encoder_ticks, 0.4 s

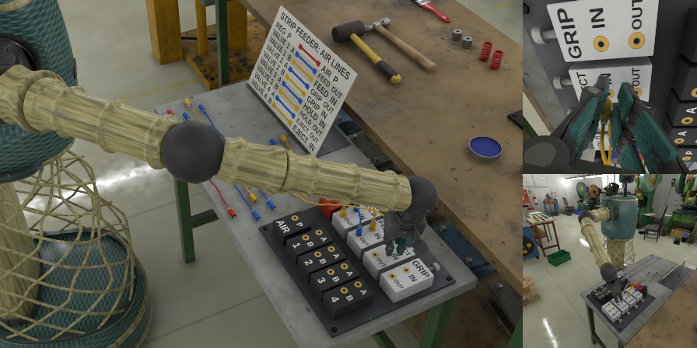R joints 102 43 46 55 -43 -66 -90, 916 -513 841, 2 28 -96, -100 9 1, 14. Torso joints 635. Base. Camera 431 -1490 2052, 12 72 -69, 99 -16 0
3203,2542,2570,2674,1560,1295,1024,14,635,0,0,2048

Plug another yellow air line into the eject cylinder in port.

3206,2543,2568,2680,1559,1297,1027,0,635,0,0,2048
